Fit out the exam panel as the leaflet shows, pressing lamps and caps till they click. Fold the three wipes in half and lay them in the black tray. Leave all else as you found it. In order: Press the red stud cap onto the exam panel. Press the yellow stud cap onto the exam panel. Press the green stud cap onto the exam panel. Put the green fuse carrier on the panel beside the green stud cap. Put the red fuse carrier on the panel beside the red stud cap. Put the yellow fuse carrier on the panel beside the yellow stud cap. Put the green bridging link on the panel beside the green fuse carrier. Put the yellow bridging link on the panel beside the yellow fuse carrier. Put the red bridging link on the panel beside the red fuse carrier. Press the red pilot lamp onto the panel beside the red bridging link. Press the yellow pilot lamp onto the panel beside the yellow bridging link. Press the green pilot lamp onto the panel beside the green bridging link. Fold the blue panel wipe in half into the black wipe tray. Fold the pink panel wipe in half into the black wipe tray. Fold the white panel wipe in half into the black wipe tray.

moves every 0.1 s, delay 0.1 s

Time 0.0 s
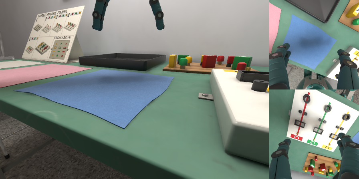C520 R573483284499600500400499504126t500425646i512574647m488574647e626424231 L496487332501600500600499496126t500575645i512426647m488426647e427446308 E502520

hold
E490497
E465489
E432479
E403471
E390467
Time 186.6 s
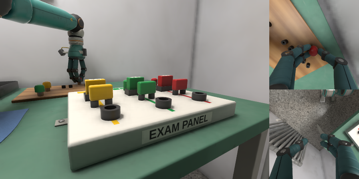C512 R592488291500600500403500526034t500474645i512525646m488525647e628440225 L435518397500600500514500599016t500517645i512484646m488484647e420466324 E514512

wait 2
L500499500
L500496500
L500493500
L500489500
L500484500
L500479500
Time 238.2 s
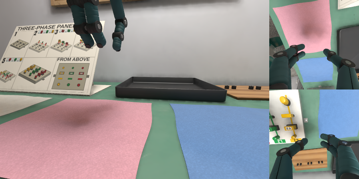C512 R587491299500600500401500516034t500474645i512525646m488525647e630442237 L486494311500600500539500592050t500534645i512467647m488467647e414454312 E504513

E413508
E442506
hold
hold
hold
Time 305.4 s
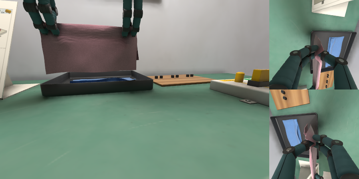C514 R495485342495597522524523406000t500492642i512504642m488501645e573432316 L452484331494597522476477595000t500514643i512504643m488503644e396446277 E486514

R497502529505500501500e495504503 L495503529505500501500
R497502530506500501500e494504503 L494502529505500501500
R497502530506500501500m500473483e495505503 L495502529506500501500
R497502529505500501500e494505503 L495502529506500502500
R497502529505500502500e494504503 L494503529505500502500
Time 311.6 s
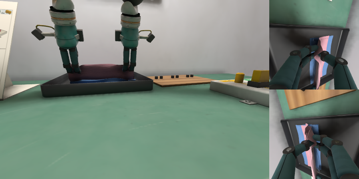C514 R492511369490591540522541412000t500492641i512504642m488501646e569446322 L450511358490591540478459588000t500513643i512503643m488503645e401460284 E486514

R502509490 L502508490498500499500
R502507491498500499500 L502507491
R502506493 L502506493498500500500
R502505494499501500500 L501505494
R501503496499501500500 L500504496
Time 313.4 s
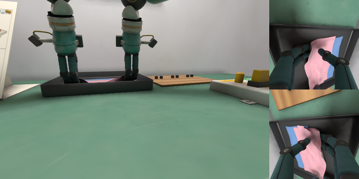C514 R493516364491593536522537410022t500480646i512519646m488519646e570447322 L451515353490592537477462590023t500520645i512480646m488481646e399462283 E486514

Rt500501499m500499500 Lt500499500i500501500m500501500
Li500501500
Rt500501500 Li500501500m500501500
L500500500499500500500
R500500499499500500500 L500500499498500499500
R500500498497499499500 L500499499498500499500
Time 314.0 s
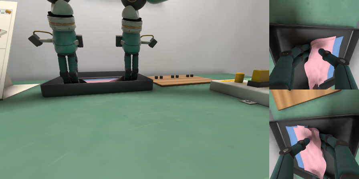C514 R493516364491593536522537410022t500480646i512519647m488520647e570447322 L451515353491593536477463590023t500520645i512481647m488481647e400462283 E486514

R501500497496499499500 L500499498496500499500
R501500496494500499500 L501499498494500498500
R501500496493500499500 L501499497493500498500
R501500495492500498500 L501499496492500498500
R501499494491500498500 L501499496492500498500
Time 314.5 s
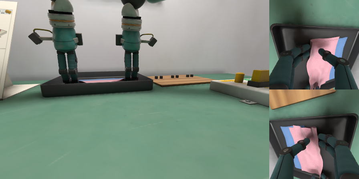C514 R494516362493596527523527407022t500480646i512519647m488520647e569448322 L451515351493596527476473593022t500520645i512481647m488481647e401462284 E486514

R501499494491499498500 L501499496491500498500
R501500495492499498500 L501499495491500498500
R501499495492500498500 L502499495491500498500
R501498494492500498500 L502498495492500498500
R501497494492500498500 L501497494493500498500
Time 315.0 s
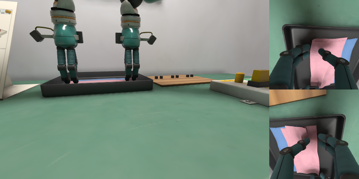C514 R494515358498600509525510404022t500480646i512519647m488520647e565449323 L452514348498600509476491597022t500520645i512481647m488481647e405462286 E486514

R501496494493500499500 L501495494494500498500
R501494494496500499500 L502494494495500499500
R502492495497500499500 L502493494497500500500
R502491495497500499500 L501492495498500499500
R501491496498500500500 L500491496498500499500
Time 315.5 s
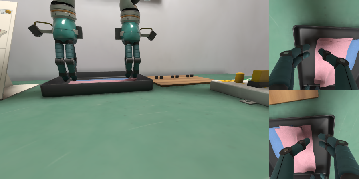C514 R495512355500600501525501403022t500480646i512519647m488520647e564448323 L453511345500600501476499597022t500520645i512481647m488481647e406461287 E486514

R500491498 L500491498
R500491498 L501491499
R500491498 L501491499
R500491499 L500491499
R500492500 L500492499
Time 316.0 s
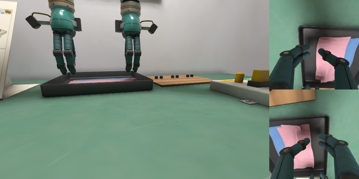C514 R495507354500600500525500403022t500480646i512519647m488520647e564446322 L453506344501600500476500597022t500520645i512481647m488481647e406458286 E486514

R500493500 L500493500
R500495500 L500495500
R500497500 L500497500
R500498500 L500498500
hold
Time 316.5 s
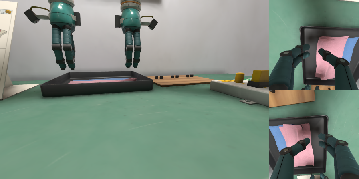C514 R495504354500600500525500403022t500480646i512519647m488520647e564445322 L453503343501600500476500597022t500520645i512481647m488481647e406457286 E486514

hold
hold
R500500497t500493500i500507500m500507500 L500500497t500507500i500493500m500493500
R500500492 L499500492
R500500482e506492497 L498500482
R500500473e509491496 L497501471
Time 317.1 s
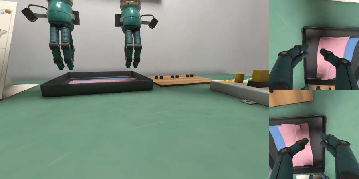C514 R496504350500600500525500403034t500474646i512525647m488525647e566443321 L453503340500600500476500597035t500526645i512475647m488475647e403457285 E486514

R499500464 L495501462
R498500459 L494501457499501501500
R495501458500501499500 L492501456e475495480
R492502458 L488502457
R488503459 L483503458
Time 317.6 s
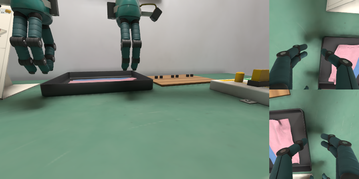C514 R494504328500600501524501403036t500473646i512526647m488526647e569439320 L449503317499600500477500597036t500527645i512474647m488474647e389456274 E486514

R484504460 L480504460
R481505462 L477504462
R479505463499501500500 L475504463
R478505463 L474505464500501500500
R478505464 L475505465
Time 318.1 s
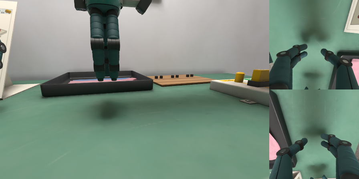C514 R484507307500600500523500403036t500473646i512526647m488526647e558438320 L436506296499600501477499597036t500527645i512474647m488474647e374455255 E486514

R481505468 L477504468499501500500
R484504473 L481503473
R489502483 L488502483
R495501492 L494501492
R498501497 L497501497
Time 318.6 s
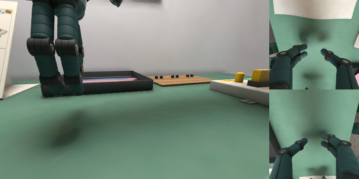C514 R477509295500600500523500403036t500473646i512526647m488526647e548437319 L428507284500600500478500598036t500527645i512474647m488474647e368453240 E486514

hold
R500500500 L500500500
hold
hold
B500502500
B500506500
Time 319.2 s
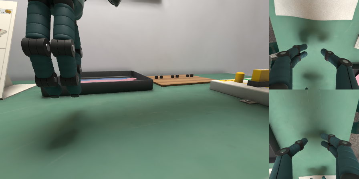C514 R477509294500600500523500403036t500473646i512526647m488526647e547437319 L427508283499600500478500598036t500527645i512474647m488474647e367453239 E486514

B500510500
B500513500
B500517500
B500521500
B500524500
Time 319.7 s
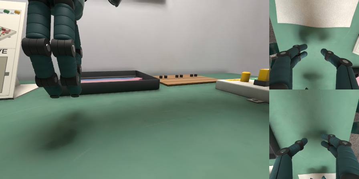C514 R475506295500600500523500403036t500473646i512526647m488526647e546434320 L426504284499600500478500597036t500527645i512474647m488474647e366450240 E486514

B500527500
B500529499
B501531499
B501534500
B500536500
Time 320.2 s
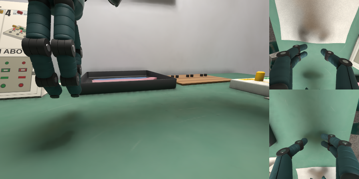C514 R473509294500600500523500403036t500473646i512526647m488526647e543437319 L423507283499600500478500597036t500527645i512474647m488474647e363453238 E486514

R499500500 B500537500
B500537500
B500537500
B500538499
B500538499
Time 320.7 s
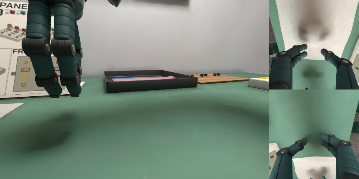C515 R475514295500600500522500402036t500473646i512526647m488526647e545442319 L425513284499600500478500598036t500527645i512474647m488474647e365458240 E486514

B500537500
B500535500
B501534500
B501532500
B500529500
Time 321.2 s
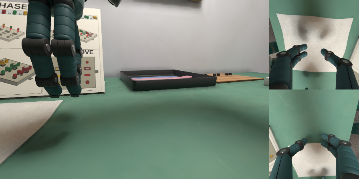C514 R477506294500600500522500402036t500473646i512526647m488526647e548434318 L428504283499600500479500598036t500527645i512474647m488474647e368450240 E486514

B500526500
B500524500
B500521500
B500517500
B500514500
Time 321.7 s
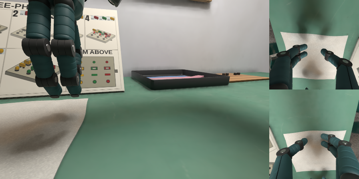C515 R474510293500600500523500403036t500473646i512526647m488526647e545439317 L425509282500600500478500598036t500527645i512474647m488474647e365454238 E486514

B500510499
B500506499
hold
hold
R501501500 L501501500
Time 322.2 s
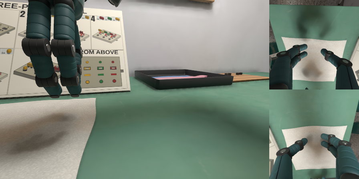C514 R476510296500600500522500403036t500473646i512526647m488526647e547438320 L427508285499600500478500598036t500527645i512474647m488474647e367454241 E486514

R499505500 L500505500
R498510500 L500510499
R499514500 L500514499
R500516500 L501516500
R500515500 L501515500
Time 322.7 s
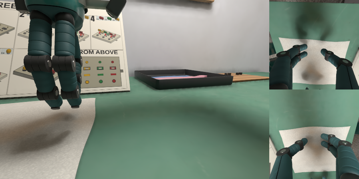C514 R476515296500600500522500403036t500473646i512526647m488526647e546440321 L427513285499600500478500598036t500527645i512474647m488474647e366455241 E486514

R500512500 L500511500
R500506500 L500506499500499499500
hold
hold
L500500500
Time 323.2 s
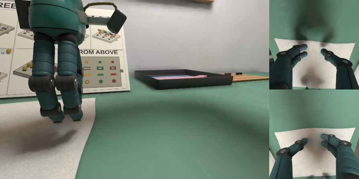C514 R476519296500600500523500403036t500473646i512526647m488526647e545443322 L427517285500600500477500597036t500527645i512474647m488474647e366457241 E486514

R500501500 L500501500
R501503500 L500503501
R501506499 L501506501
R501508499 L502507501
R501508500 L501507501
R502507500 L501507502
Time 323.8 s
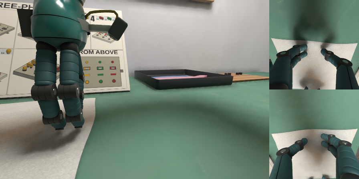C514 R476522295500600500523500403036t500473646i512526647m488526647e545444322 L427520285500600500477500597036t500527645i512474647m488474647e366459242 E486514

R501506499 L501507501
R501505500 L501505501
R501505500 L501505501
R501504500 L501504501
R501503500 L500503501
Li500500501
L501502500501500500500
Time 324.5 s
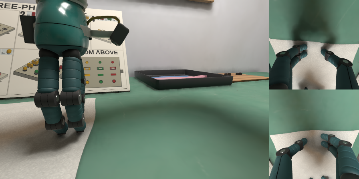C514 R477523295500600500523500403036t500473645i512526646m488526647e545445322 L428521286500600499478501597036t500527645i512474646m488474646e366460243 E486514

hold
Ri500501500
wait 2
Rt500508500i500492500m500492500 Lt500492500i500508500m500508500
Rt500512500i500489500m500488500 Lt500489500i500511500m500511500
Rt500506500i500488500m500488500 Lt500488500i500512500m500512500
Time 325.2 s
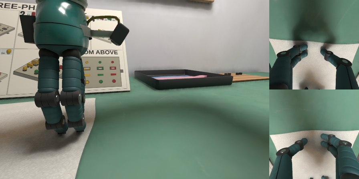C514 R477523295500600500523500403032t500475646i512524647m488523647e545445322 L428521285500600499478501597031t500524645i512476647m488476647e366460243 E486514

Rt500506498i500495499m500495499 L500503503t500494498i500505498m500506498
R500503503t500520491i500482494m500485494 Lt500481492i500519494m500516494
R500503503501500500500t500532482i500472488m500477488 L500502503t500470483i500530488m500524489
Rt500531481i500471487m500476488 Lt500470481i500531487m500525488
Rt500519488i500481491m500483492 L500501500t500478486i500521490m500519491
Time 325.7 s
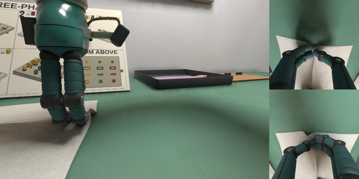C514 R477523295500600500523500403000t500499637i512508642m488504641e545445322 L428522286500600500477500597000t500503640i512492643m488492643e366460243 E486514

Rt500512494i500485493m500488495 Lt500483490i500515493m500517493
Rt500508497i500491497m500491497 Lt500485492i500513495m500514494
R500501500t500506499i500493498m500493498 Lt500487493i500511495m500513495
Rt500503500i500496499m500495499 Lt500489495i500510496m500511496
Rt500500502i500499501m500497500 Lt500492496i500508497m500509497
Rt500497502i500501501m500499500 Lt500494498i500506498m500507498
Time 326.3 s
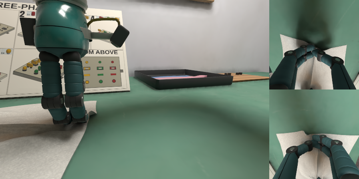C514 R477523295500600500523500403000t500501639i512503643m488504644e545445322 L428522285500600500477500597000t500503641i512493644m488492644e366460243 E486514

R500498500t500495503i500503502m500501501 L499499500t500496498i500504498m500505498
R500494500t500486505i500511503m500509502 L499496500t500507502i500495501m500496501
R500492500t500476506i500520504m500519503 L500493500t500519504i500485502m500486502
R500491500t500474505i500521502m500521502 L501492500t500523504i500482502m500482502
R500492500i500515501m500516501 L500493500i500485502
Rm500510500
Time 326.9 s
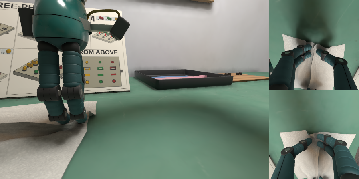C514 R477520295500600500523500403026t500478645i512521646m488521646e546443322 L428519285500600500478500597025t500522645i512479646m488479646e366458243 E486514

Rm500504500
Rm500501500
hold
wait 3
R499500497 L501500500t500495500i500505500m500505500
R499500494 L502500500
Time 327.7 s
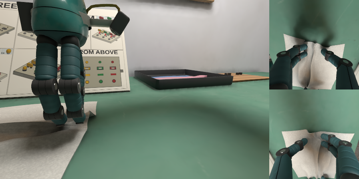C514 R477519295500600500523500403036t500473645i512526646m488526646e546443322 L428518285500600500477500597036t500527645i512474647m488474647e366458242 E486514

R500500492 L503500500i500505500m500505500
R500500491 L504500500t500499500i500501500m500501500
R500502493 L503502501t500493498i500506498m500505498
R499504496 L501504501t500498500i500502500m500502500
R500506498 L500505500t500494499i500505499m500505499
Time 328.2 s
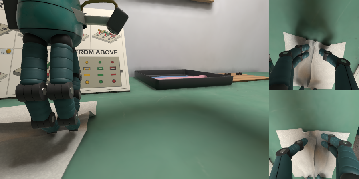C514 R477520291500600500523500403036t500473645i512526646m488526646e544443322 L429519286500600500478500597021t500519644i512482646m488481646e367459244 E486514

R500506499 L500506500t500501501i500499501m500500501
R500506500 L500506500
R500505500 L500505500m500498501
R500503500 L500504499m500497501
R500502500 L500504499
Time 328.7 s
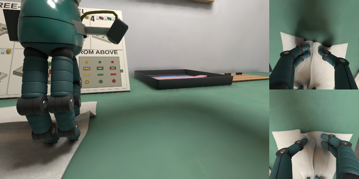C514 R477523291500600500523500403036t500473645i512526646m488526646e543445322 L429521286500600500477500597020t500520645i512481646m488483645e367460244 E486514

Lm500496502
Lm500495502
Rt500499501
Li500498500m500496501
Ri500501501
Li500498501
R500503500 Lt500501501
Lm500496501
L500504499i500498501
Ri500501501 Lm500496501
hold
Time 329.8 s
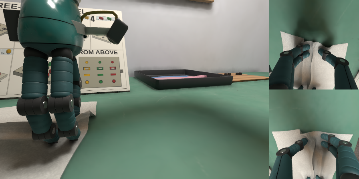C514 R477523291500600500523500403036t500473646i512526646m488526646e543445322 L429521286500600501477499597022t500520645i512481646m488481646e367460245 E486514

Lt500502500
hold
Li500497501
Rt500504500i500497501m500496500 Lt500497501i500502501m500502501
Rt500505500i500495500 Li500504501m500504501
Rm500495500 Lt500496500m500504500
Rt500506500i500494500m500496501 L499504500t500499500i500506500m500506500
Rt500502500i500499500m500496501 L499504500t500499499i500507499m500507499
Rm500495500 Li500502499
Rt500501499m500494499 Lm500506499
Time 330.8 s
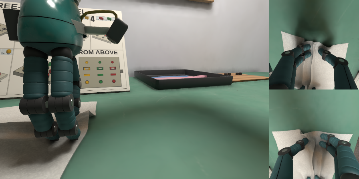C514 R477522291500600500523500403030t500476646i512525647m488521647e543445322 L429521286500600500477500597017t500520646i512483647m488487647e367460245 E486514

Rm500493499 Lm500505500
R500503501 Li500501500
Rm500494500 Li500501500m500504500
Rt500501500m500495500 Lm500505500
R500503501m500495500
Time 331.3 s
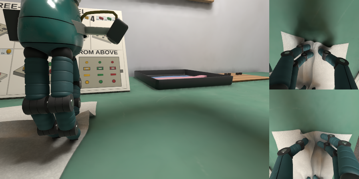C514 R477522291500600500523500403027t500476646i512525647m488514647e543445322 L429521286500600500477500597015t500520645i512483647m488492647e367460245 E486514

R499504501m500494500 Lt500494498i500505499m500505498
L499504501t500480491i500515494m500515492
Rt500514495i500490497m500489495 Lt500468482i500525488m500525485
R499503502t500528488i500479493m500479490 Lt500470482i500526487m500525485
Rt500536480i500471488m500471484 L499502501i500518491
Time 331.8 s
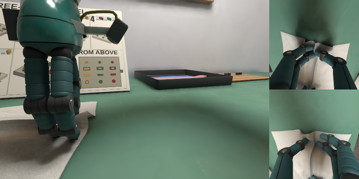C514 R476523291500600500523500403015t500482644i512520645m488508646e543445322 L429522286500600500478500597000t500508641i512495642m488498644e367461245 E486514

R500501500t500526485i500476490m500478488
R500502500t500523487m500478489 L499503501i500517491
Rm500478488 Lm500524486
R500503501t500523486m500477488
Rt500524485i500484492m500477487
hold
L499504501
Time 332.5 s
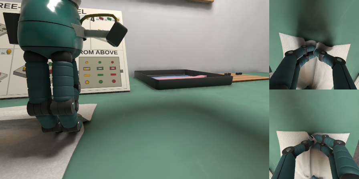C514 R476523291499600500523500403000t500492641i512508642m488503644e543445322 L429522286500600500478500598000t500508641i512495642m488498644e367461244 E486514

R501504501
hold
R500503501 L499503501
hold
hold
R500504501
hold
hold
R501503501 L499504501
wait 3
R500501501 L500501501
R500497500 L501498500
R500492500 L501493500
R500487499 L501488500
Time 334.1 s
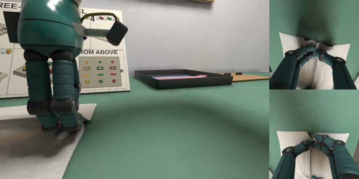C514 R476522291500600500523500403000t500492641i512508642m488503644e543444322 L430521286500600500478500597000t500508641i512495642m488499644e367460245 E486514

R500482499i500484492 L501483501
R500479501 L501479501
R500477503 L502478502
R502476505i500483492m500476486 L503478503
R504477507501500500500 L504479505
